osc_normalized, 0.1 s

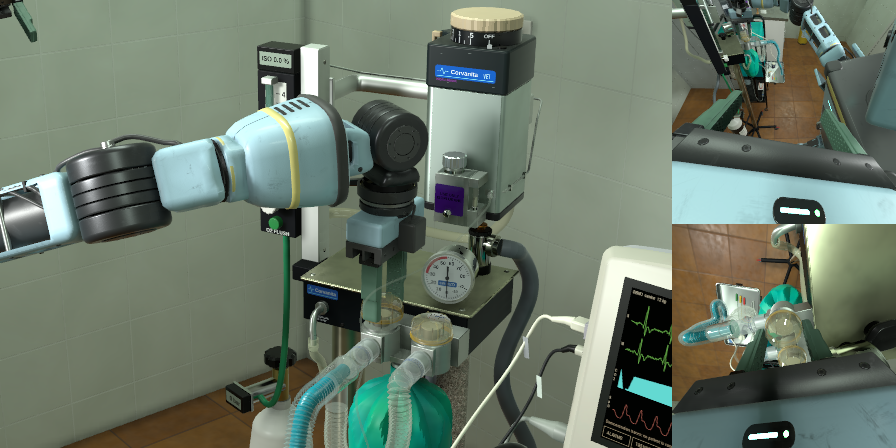R 485 -617 15, 0 2 -100, 93 36 1, 49. L 304 56 244, -8 -89 -44, -98 15 -12, 110. Camera -334 -1530 576, 59 72 -35, 78 -63 1

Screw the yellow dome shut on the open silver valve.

[-0.001, -0.003, -0.013, 0.000, 0.000, 0.000, 0.19, 0.000, 0.000, 0.000, 0.000, 0.000, 0.000, -1.00]
